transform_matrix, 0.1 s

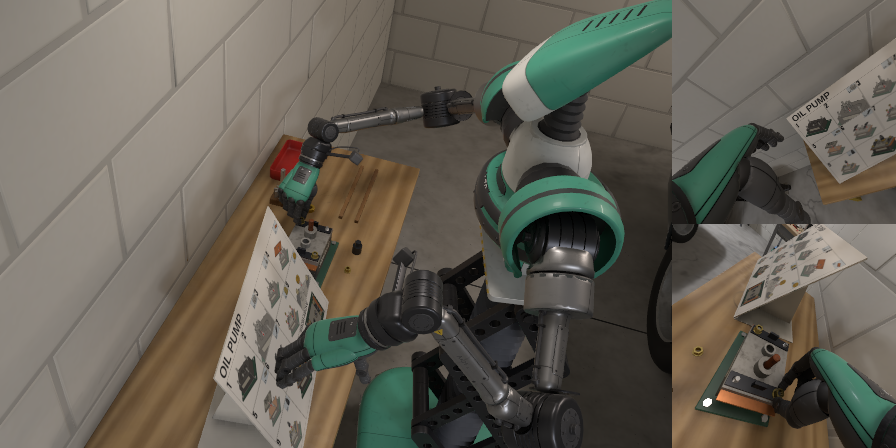R 472 -147 85, 0 -1 -100, 38 92 -1, 1, tips 15 35 124, 16 58 124, 7 44 66, -10 41 58, -22 41 53. L 372 465 342, 0 0 -100, -100 0 0, 96, tips 15 12 123, 21 -106 124, 4 -106 125, -13 -107 122, -28 -104 102. Base. Camera 390 1023 1132, 0 -74 -67, -99 -9 11
right matrix: -0.923 0.384 -0.001 0.472 0.384 0.923 -0.007 -0.147 -0.001 -0.007 -1.000 0.085; gripper: 0.001; thumb: 0.015 0.035 0.124; index: 0.016 0.058 0.124; middle: 0.007 0.044 0.066; ring: -0.010 0.041 0.058; little: -0.022 0.041 0.053
left matrix: -0.001 -1.000 0.002 0.372 -1.000 0.001 0.001 0.465 -0.001 -0.002 -1.000 0.342; gripper: 0.096; thumb: 0.015 0.012 0.123; index: 0.021 -0.106 0.124; middle: 0.004 -0.106 0.125; ring: -0.013 -0.107 0.122; little: -0.028 -0.104 0.102
base: 0.000 0.000 0.000

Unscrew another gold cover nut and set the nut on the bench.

right matrix: -0.996 -0.086 0.004 0.472 -0.086 0.996 0.002 -0.145 -0.004 0.001 -1.000 0.085; gripper: 0.000; thumb: 0.017 0.051 0.119; index: 0.018 0.046 0.120; middle: 0.007 0.044 0.064; ring: -0.010 0.042 0.057; little: -0.021 0.041 0.052
left matrix: -0.001 -1.000 0.001 0.373 -1.000 0.001 0.001 0.466 -0.001 -0.001 -1.000 0.342
